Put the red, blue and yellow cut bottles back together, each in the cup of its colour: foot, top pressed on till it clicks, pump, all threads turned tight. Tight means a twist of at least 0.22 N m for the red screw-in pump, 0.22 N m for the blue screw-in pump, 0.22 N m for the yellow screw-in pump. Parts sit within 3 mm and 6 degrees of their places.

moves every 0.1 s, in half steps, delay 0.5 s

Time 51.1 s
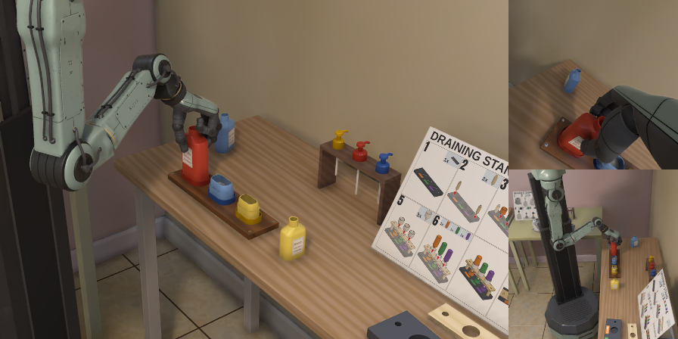C530 R464716669500600500579500561039t520524649i531582650m508582650r487551568e407677571

Rt500494500i500510500m500509500r500498505
Ri500510499m500510499r500499506
R500500500t500498500i500505500m500505500r500499506
Rt500501500r500499506
Rr500499505
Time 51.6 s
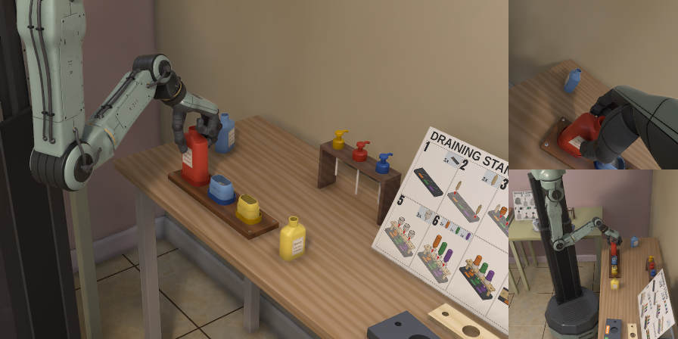C530 R464716669500600500579500561044t520522648i531585650m508585650r487551568e407677571

R500494500r500499504
R500482500
R500462500
R500438500
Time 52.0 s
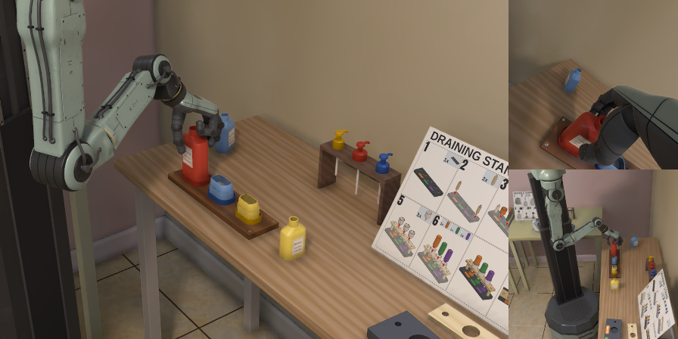C530 R464716669500600500579500561059t520517649i531594650m508594650r487550574e407677570

R502424505500508500500
R505428516499522502500
R512444533497530501500
R516466551498534499500
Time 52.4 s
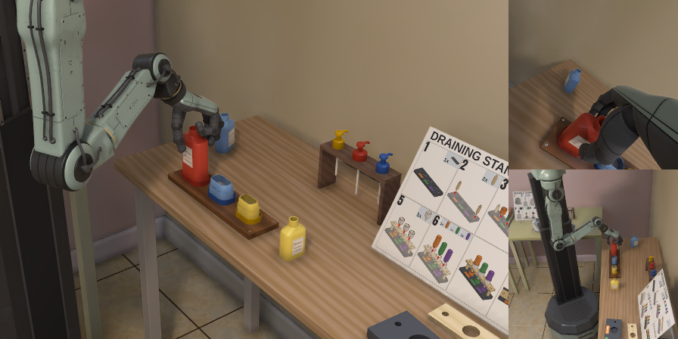C530 R464714669500600500579500561057t520518649i531594650m508594650r487549579e408677571

R519488559500536500500
R520502560500536500500
R519512559500536500500
R519516559500534500500
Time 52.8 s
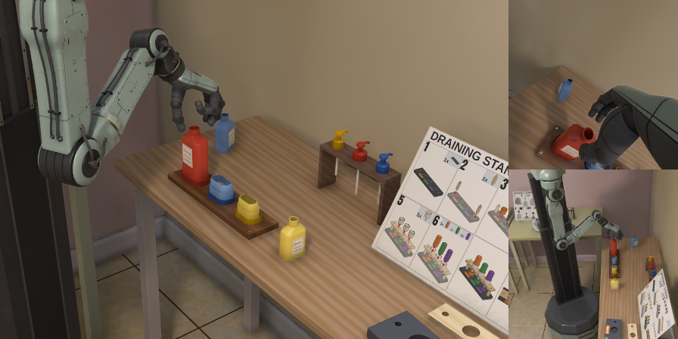C530 R464698672500600501585500552057t520518649i531594650m508594650r487548579e413678582

R520520558500534500500
R518522557500534500500
R518522557500534500500
R518522557501534498500
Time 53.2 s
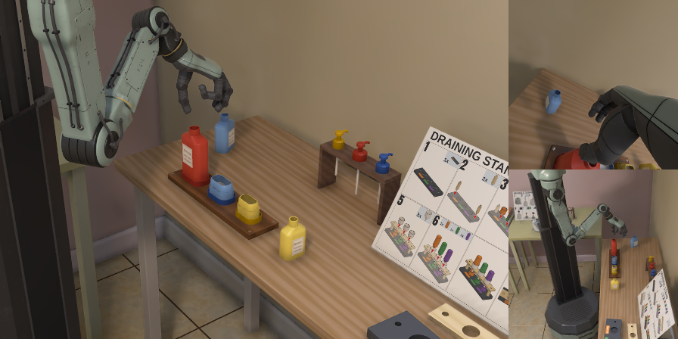C530 R468696683500600500595500531057t520518649i531594650m508594650r487548579e417677595

R519524555501536498500
R519524555500536500500
R518522557500532500500
R516520551500528500500
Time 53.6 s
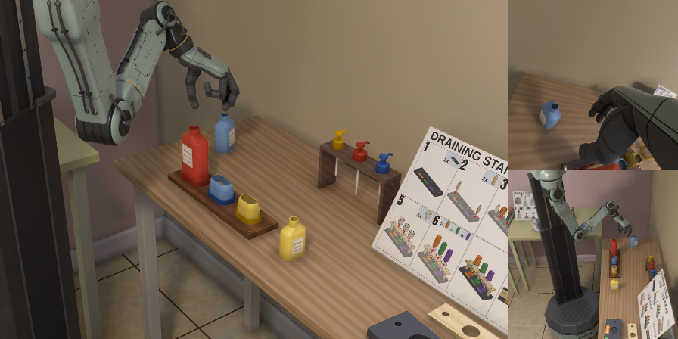C530 R472700696499600500600501504057t520518649i531594650m508594650r487548579e421672612

R514518546500522500500
R511514535503512499500
R509510523503504499500
hold
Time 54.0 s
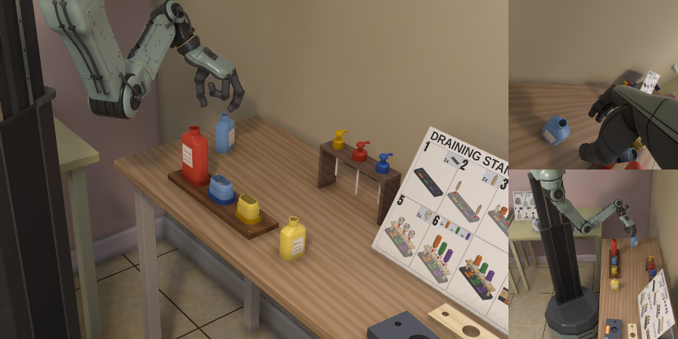C530 R476706708500600500597500476057t520518649i531594650m508594650r487548579e425664630

R499500502
hold
R500500500
hold
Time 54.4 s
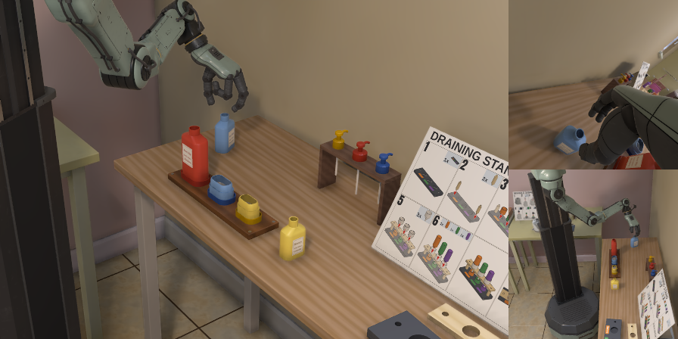C530 R480710719500600500592500460057t520518649i531594650m508594650r487548579e428655643

hold
hold
R503500499
hold
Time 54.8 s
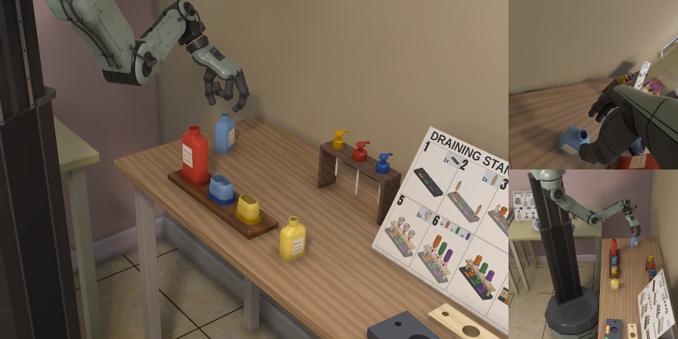C530 R480710720500600500592500460057t520518649i531594650m508594650r487548579e429654645

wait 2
R498510499
R498524499
R498542499
R499556502
R500562500
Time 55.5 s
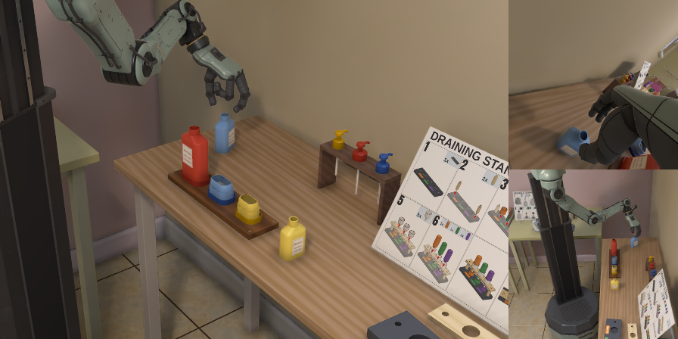C530 R481711720500600500592500460057t520518649i531594650m508594650r487548579e429654645

R500560500
R500546500
R498530499
R500514500
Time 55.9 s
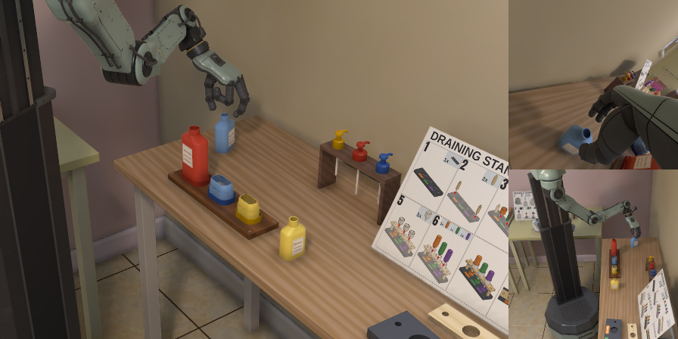C530 R480718720500600500592500460057t520518649i531594650m508594650r487548579e429653645

hold
hold
hold
Rt500502500i499497500m500498500
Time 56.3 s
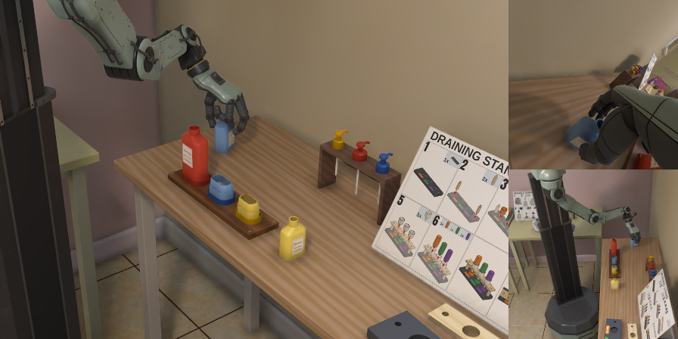C530 R480729720500600500592500460057t520518649i531594650m508594650r487548579e429651647

Rt500505500i499494500m500495500
Ri500494500
Rt500504500i500494500m500495500
Rt500504500i500494500m500495500
Rt500504500i500494500m500495500
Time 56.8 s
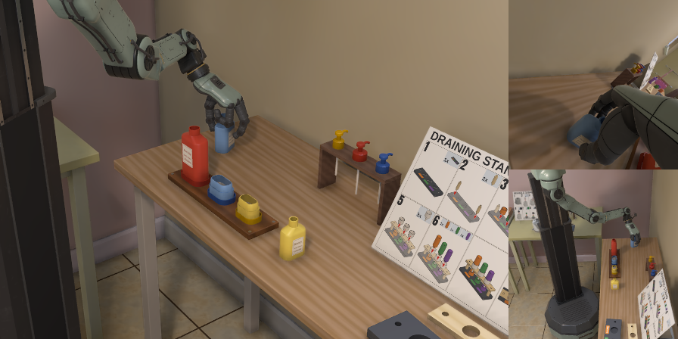C530 R480730720500600500592500460057t520518649i531594650m508594650r487548579e429651648

Rt500504500i500493500m500495500
Rt499500500i500497500m500495500
Rt500499500i500499499m500495500
Rt500501500i500497499m501500500
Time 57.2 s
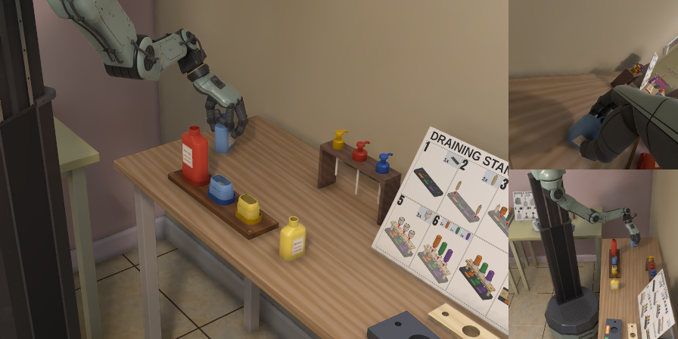C530 R480730720500600500592500460045t520523649i531586650m508588650r487548579e429651647

Rt502518497i499490498m500495498r500500499
Rt503534491i498483496m500488495r500500496
R499498497t505544485i497477493m499481492
R499488497i497477492m499481492r500500496
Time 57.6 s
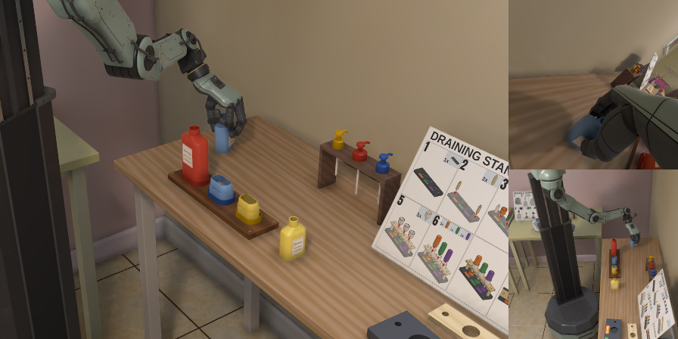C530 R480730720500600500592500460039t519524649i531581651m508582650r487548579e429651647

R501476494t505541485i497476492m499480492r500500497
R500466482500498500500r500500497
R500460470500494500500r500501497
R501458464500490500500
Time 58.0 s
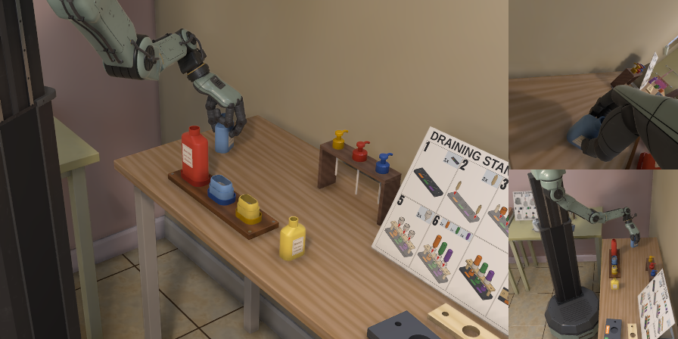C530 R480730720500600500592500460033t519528648i531580650m508581649r487549577e429651647

R502460458500484500500r500501497
R502462454498480499500
R501460451498478499500r500501497
R501458446500476500500
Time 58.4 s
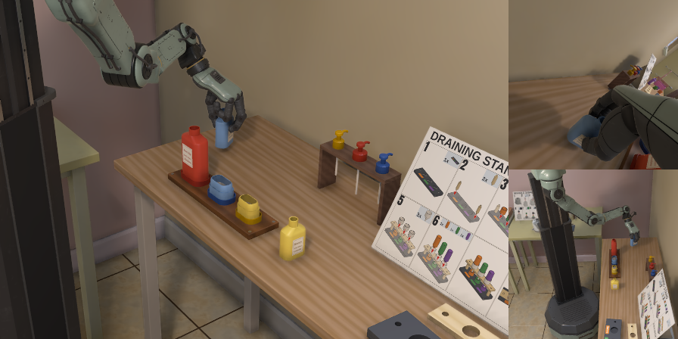C530 R480725717500600501592500461030t519529648i531578650m509579649r487549573e429654644

R501458437499474502500
R500458430497472501500r500501499
R502456427498470499500
R502454422500466500500
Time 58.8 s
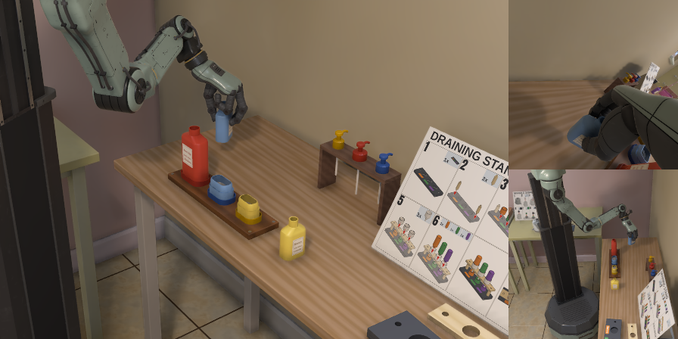C530 R480715708500600500596500474030t519529648i531578650m509579649r487550570e426664631

R501454417500466500500
R500456414498466499500
R501460412498464499500
R502466411499464502500
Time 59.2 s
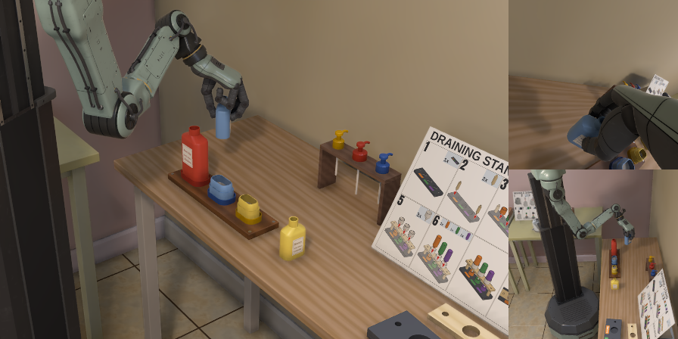C530 R481706694500600500600500494030t519529648i531578650m509579649r487551568e423671615

R503478409499466502500
R503498409500466500500
R502526415498466499500
R499550432498470499500t506541484
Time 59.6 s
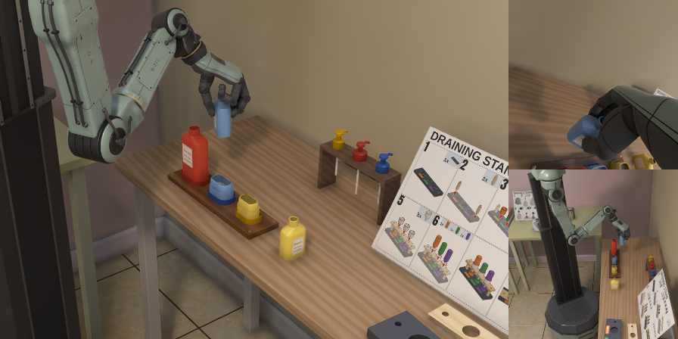C530 R481696675500600500598499521030t519529648i531578650m509579649r487551567e419676597

R500568457500476500500
R500568478500482500500
R500550491
R500530500
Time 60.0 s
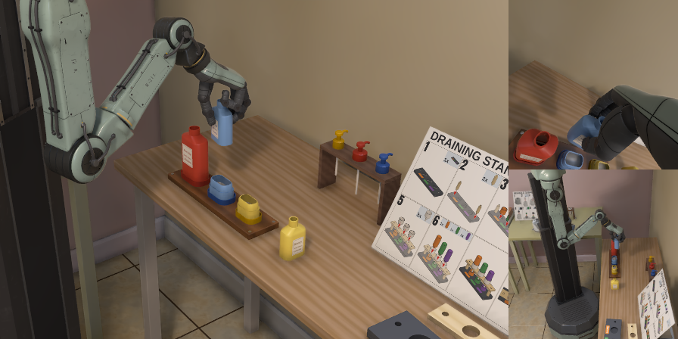C530 R481693655500600501589500546030t519529648i531578650m509579649r487551567e412678580

R500512500500500500500
hold
hold
hold
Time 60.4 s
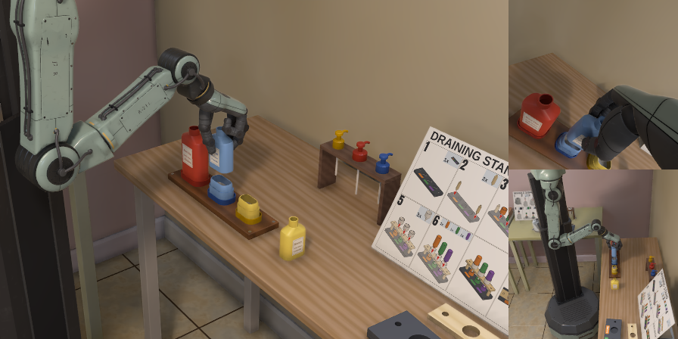C530 R481706647500600500579500561031t520529648i531578650m509580649r487551567e401677570

R502512501
R501524503500502500500
R501528503
R500526500
R500524500
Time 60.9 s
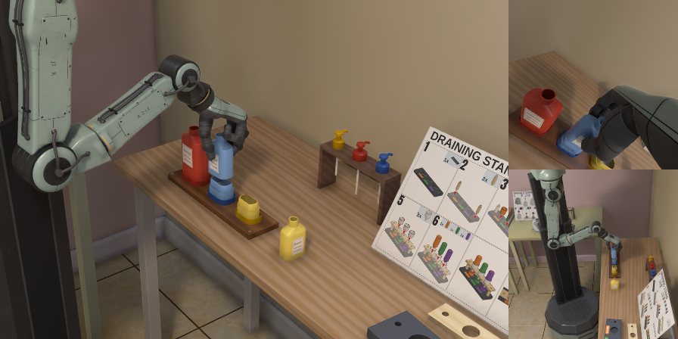C530 R481709647500600500579500561033t520528649i531579650m509580650r487551567e399676569

R500524500
R500522500
R500522500
R498524499
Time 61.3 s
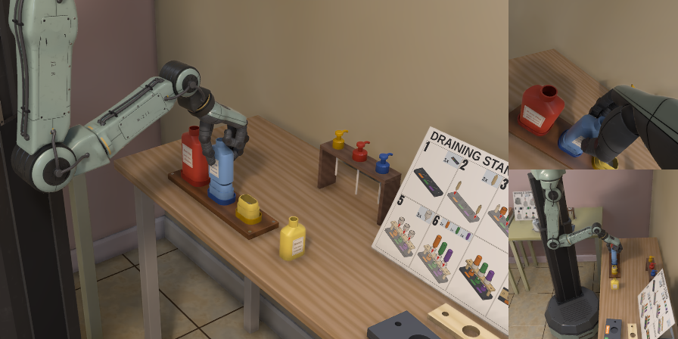C530 R481713647500600500580500560034t520527649i532579651m509580650r487551567e399676569

R498532499t507544484i496476491m498481492
R498540499t505544484i496477492
R498546499497500501500
hold
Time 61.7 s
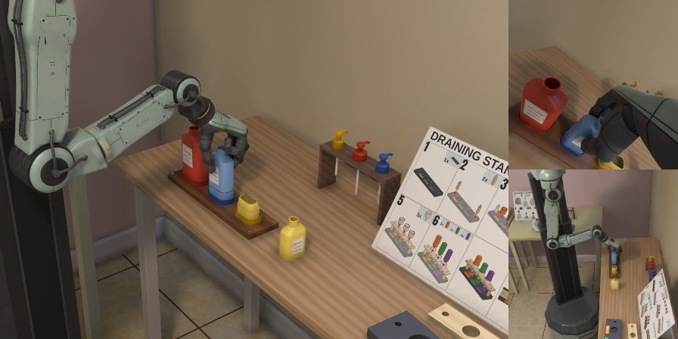C530 R482718647500600500580500560034t520526649i532579650m509580650r487551567e398676568

R499544497
hold
hold
R499536497
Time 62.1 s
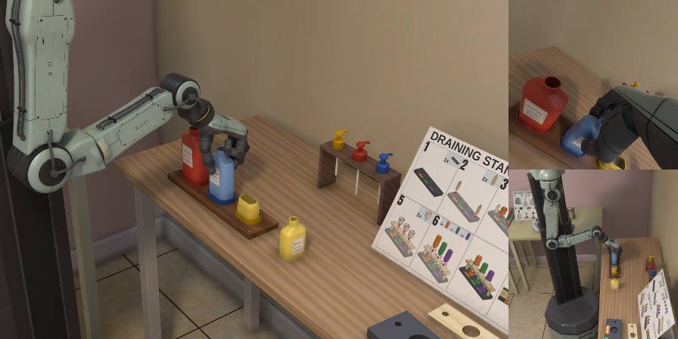C530 R482719648501600502580499560034t519525648i530578650m508579649r487551567e398676568

R499526497
R499514497
R499504497
R499494497
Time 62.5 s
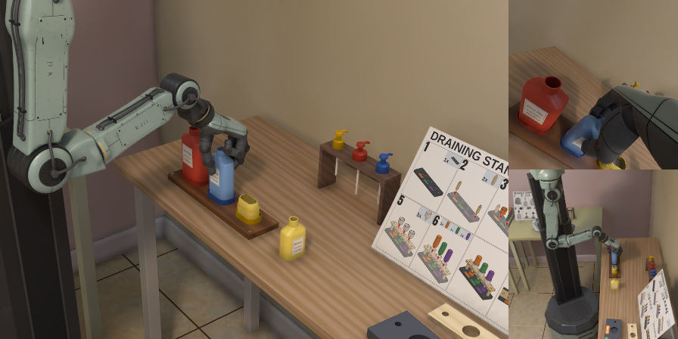C530 R482719648501600501580499560034t518525648i530578650m507579649r487551567e398676568

R499488497
R498488499
hold
hold
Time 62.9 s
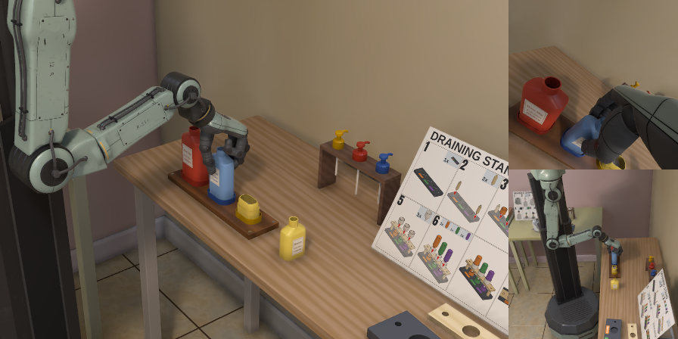C530 R482719648500600501580500560034t518525648i530578650m508579649r487551567e398676568

hold
R500504500
R501508498
R501510498
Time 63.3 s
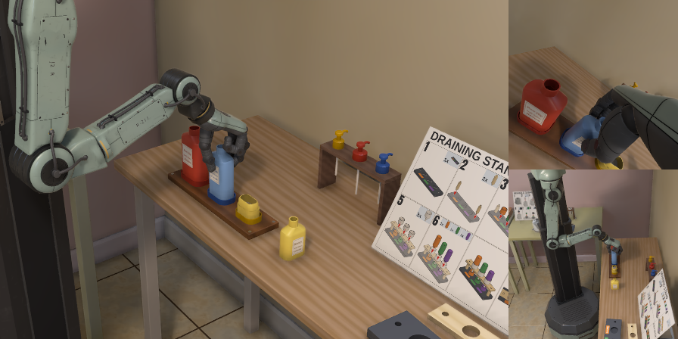C530 R482717647500600500580500560034t519526648i530579650m508580649r487551567e398676568

R500510500
hold
hold
R500504500t502523495i499488497m500490497
Rt500499500i500499500m500499500
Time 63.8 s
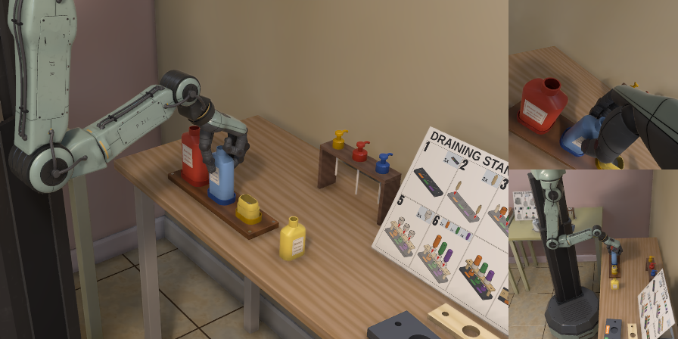C530 R482718647500600500580500560034t519526648i530579650m508580649r487551567e398676568

Ri500501500m500501500
hold
Rt500501500i500501500m500501500
Rt501500500i500501500m500501500
Rt500497500i500505500m500505500r500500501
